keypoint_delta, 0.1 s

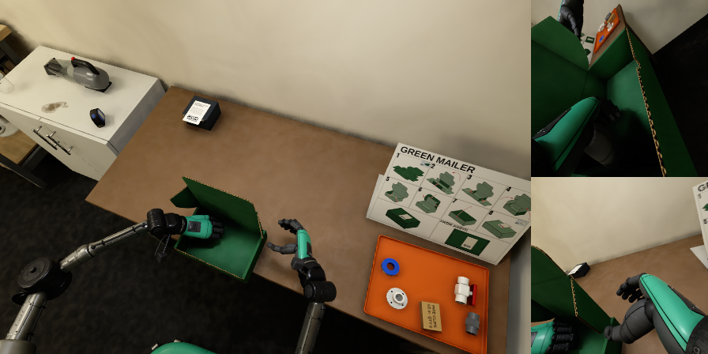R -27 874 283, -76 49 42, 48 0 88, 60, tips 15 7 125, 21 82 126, 4 82 126, -13 83 122, -27 85 109. L -276 1009 329, 2 98 21, -100 1 6, 62, tips 15 -8 124, 21 -86 125, 4 -86 125, -13 -86 122, -27 -88 109. Base. Camera 1027, -6 87 48, 100 7 0

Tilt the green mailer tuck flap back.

R515478498509501515491501483t500509500i500488500m500488500r500488500l500488500 L501510502490498498499501498t500500500i500495500m500500500r500500500l500501500 B500500500
